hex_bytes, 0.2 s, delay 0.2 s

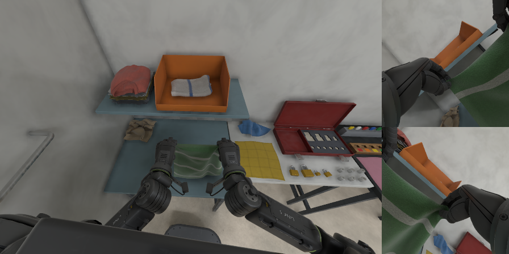R 110 456 274, -3 74 67, -3 -67 74, 4, tips 13 34 103, 18 50 105, 4 50 105, -11 47 103, -23 47 92. L -66 457 279, 6 74 67, -7 68 -73, 0, tips 14 -37 102, 18 -51 106, 4 -48 105, -10 -44 102, -23 -45 92. Base. Head 7 50. Camera 1576, 0 77 64, 100 0 0

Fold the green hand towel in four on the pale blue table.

801803806800800800FFF8008008008008008008008008008008008008008008008017FD80C800800800FFF800800800800800800800800800800800800800800800800800800800800
